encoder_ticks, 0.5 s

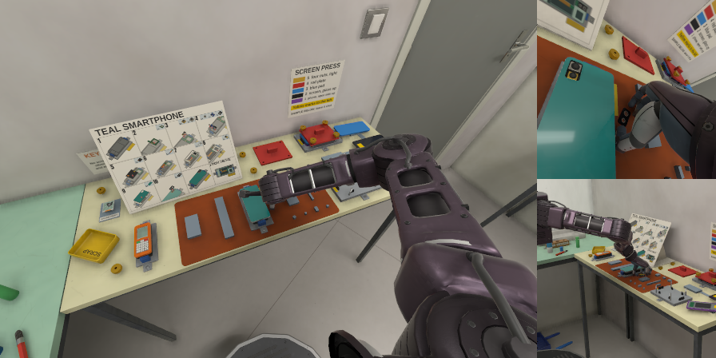R joints 76 42 -111 101 33 -71 111, 520 -191 -3, 0 0 -100, 87 -49 1, 23, tips 13 14 90, 14 64 91, 5 37 62, -8 34 56, -18 33 50. Torso joints 613. Base. Head -20 49. Camera 124 -29 581, 62 -23 -75, -34 -94 0
2911,2524,784,3193,2418,1235,3309,23,13,14,90,14,64,91,5,37,62,-8,34,56,-18,33,50,613,0,0,2048,1818,2601

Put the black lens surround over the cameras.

2910,2523,784,3192,2419,1236,3309,15,14,19,90,14,56,91,5,37,63,-8,34,56,-18,33,51,613,0,0,2048,1819,2601
